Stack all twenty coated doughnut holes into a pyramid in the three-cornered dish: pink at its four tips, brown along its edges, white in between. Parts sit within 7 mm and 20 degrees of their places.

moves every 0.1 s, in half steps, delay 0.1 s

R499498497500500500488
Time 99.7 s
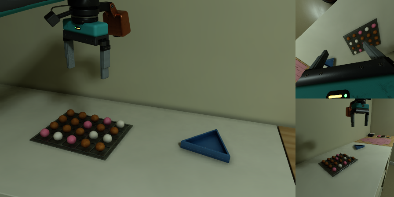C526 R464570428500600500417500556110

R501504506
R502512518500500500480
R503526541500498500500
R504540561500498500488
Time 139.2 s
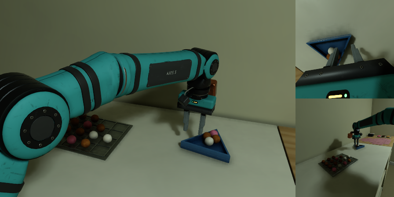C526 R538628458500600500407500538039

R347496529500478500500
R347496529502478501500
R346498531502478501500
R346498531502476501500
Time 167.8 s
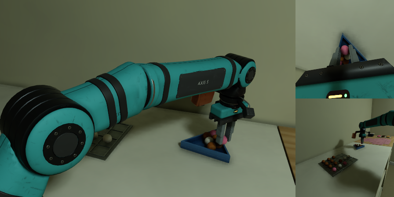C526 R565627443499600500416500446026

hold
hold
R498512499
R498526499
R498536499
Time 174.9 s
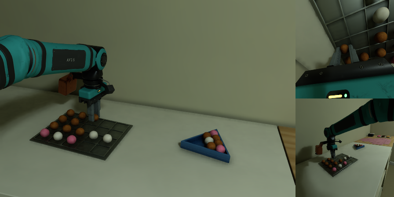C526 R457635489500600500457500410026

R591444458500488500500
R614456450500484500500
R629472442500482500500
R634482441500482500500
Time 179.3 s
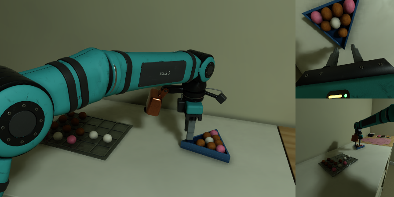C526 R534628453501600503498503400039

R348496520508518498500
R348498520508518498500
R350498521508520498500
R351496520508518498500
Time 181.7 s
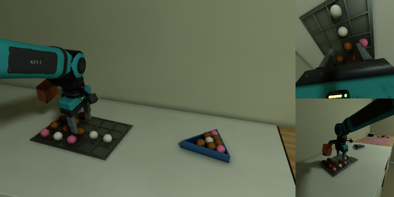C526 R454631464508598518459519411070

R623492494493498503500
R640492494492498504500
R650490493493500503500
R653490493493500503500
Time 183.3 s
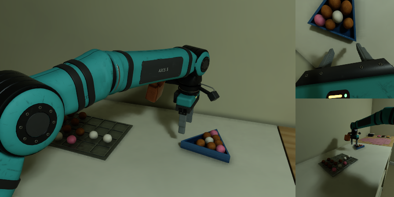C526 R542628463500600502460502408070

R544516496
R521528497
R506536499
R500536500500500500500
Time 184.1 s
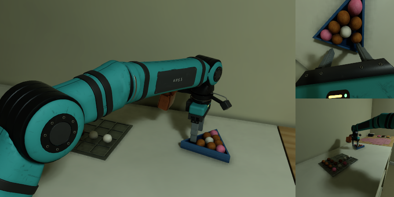C526 R548636463500600500460500408070

R505498496
R508496496
R508496496
hold
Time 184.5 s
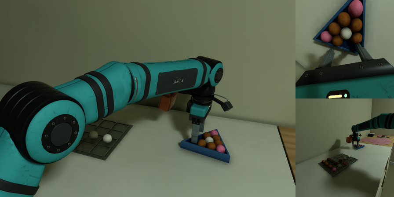C526 R549636462500600500460500408070

R502498497
hold
R498498499
R496494499
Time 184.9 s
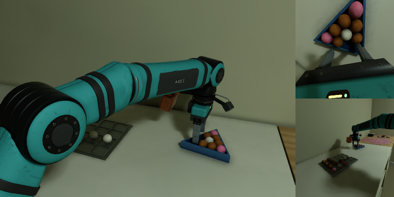C526 R550636462500600500460500408070

R494482501
R494466501
R497446501
R498434499
R498436499
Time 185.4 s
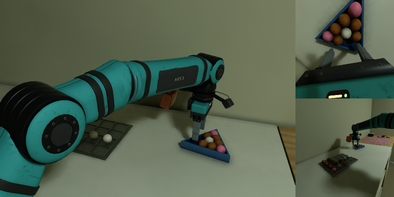C526 R549631462500600500460500408070

R498448499
R498468499
hold
hold
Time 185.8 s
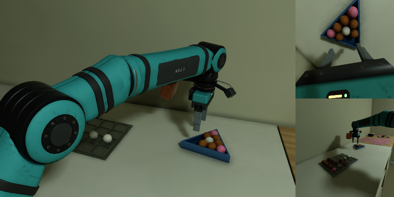C526 R550624462500600500460500408070

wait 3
R496496499
R494496501
hold
hold
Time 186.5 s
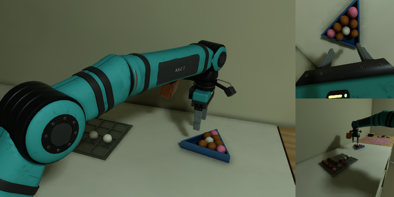C526 R549623462500600500460500408070

hold
hold
R491480499
R481466499500500500485
R450462500501502498500
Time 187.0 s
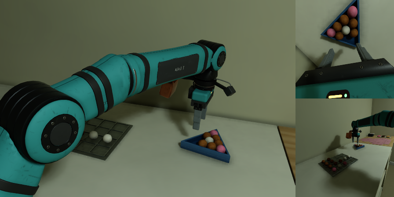C526 R548622462500600500460500408057

R417472501502504497482
R384486503505508496500
R365494503505510496500
R355496503506512495500
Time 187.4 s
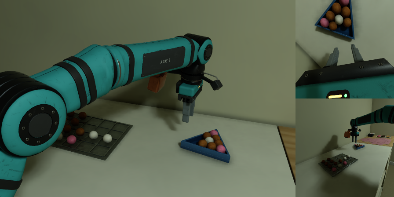C526 R534619463502600502457502410039

R352498504506512495500
R350498504508512496500
R350500504508512496500
R350500504508510496500
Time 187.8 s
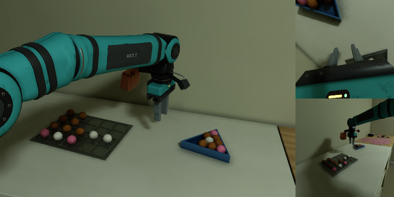C526 R511619463505600505451507413039

R350502504507510497500
R351504502507510497500
R351506502507512497500
R351508502508512496500
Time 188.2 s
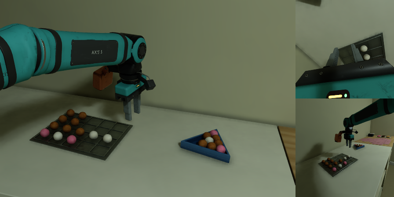C526 R488620464508599508446511416039

R351510502508512496500
R352516504509512497500
R356522501509512497500
R368530502508512498500
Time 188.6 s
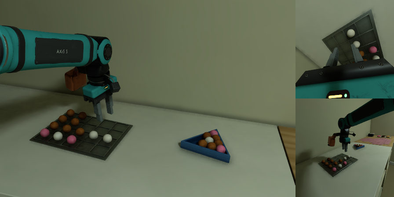C526 R465622464511599512441516421039

R385536502508510498500
R417540501507510497500
R444540501507508497500
R471528500
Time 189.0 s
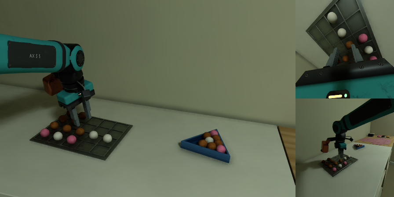C526 R450629465513598515437520425039

R487514498
hold
hold
hold
hold
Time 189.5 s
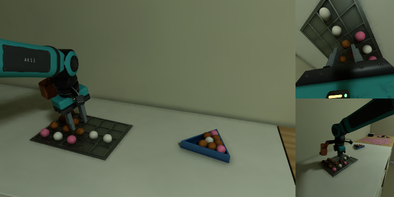C526 R448631465514598516436521426039

hold
R502498497
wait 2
R502514497
R502532497
R502542497
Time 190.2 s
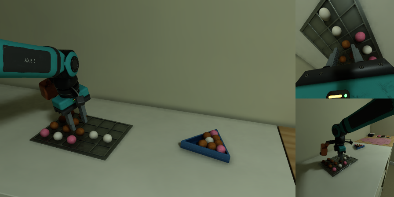C526 R448633465514598516436521426039

R502540497
R501524498
hold
R499502497
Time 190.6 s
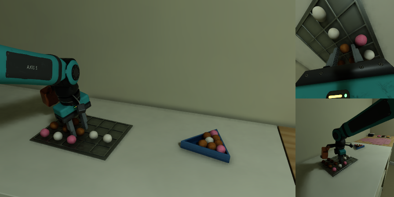C526 R448638465514598516436521426039

R499498497500500500497
R499498497500500500496
hold
R501498498500500500497
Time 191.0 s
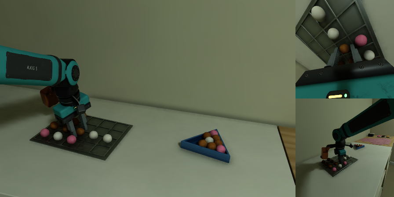C526 R448638465514598516436521426035

hold
R501498498500500500497
hold
R499496497500500500497
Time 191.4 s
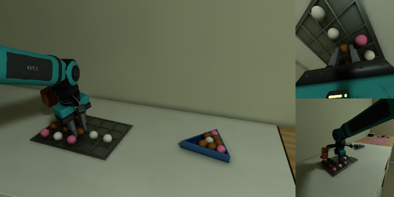C526 R448638465514598516436521426030

hold
hold
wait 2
R502476494
R507456490
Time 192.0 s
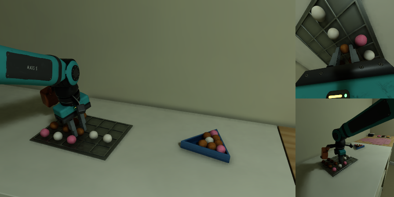C526 R448638465514598516436521426027

R529436486501502498500
R560432483504504498500
R598442484503508495500
R624456485505510493500
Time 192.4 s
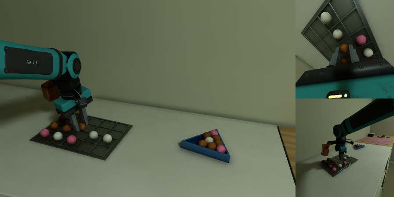C526 R453630463515598516436522427027

R642472488506512492500
R649482488506512492500
R652488487507512490500
R652494490507512490500
